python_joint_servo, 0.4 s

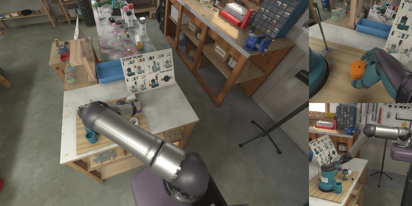R joints -39 83 -37 86 -21 -39 89, 658 172 903, 17 42 -89, 98 -15 12, 49, tips 15 3 124, 15 90 125, 7 43 75, -10 40 66, -21 39 60. Torso joints 887. Base. Camera 13 129 1765, 57 -22 -80, -36 -93 0
arm.servo_j([-0.676, 1.456, -0.651, 1.501, -0.362, -0.684, 1.553])
arm.gripper.move(0.049)
arm.move_thumb(0.015, 0.003, 0.124)
arm.move_index(0.015, 0.090, 0.125)
arm.move_middle(0.007, 0.043, 0.075)
arm.move_ring(-0.010, 0.040, 0.066)
arm.move_little(-0.021, 0.039, 0.060)
torso.move(0.887)
base.move(0.000, 0.000, 0.000)

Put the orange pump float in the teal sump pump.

arm.servo_j([-0.678, 1.458, -0.651, 1.503, -0.357, -0.685, 1.550])
arm.gripper.move(0.044)
arm.move_thumb(0.015, 0.010, 0.124)
arm.move_index(0.015, 0.084, 0.125)
arm.move_little(-0.021, 0.039, 0.059)
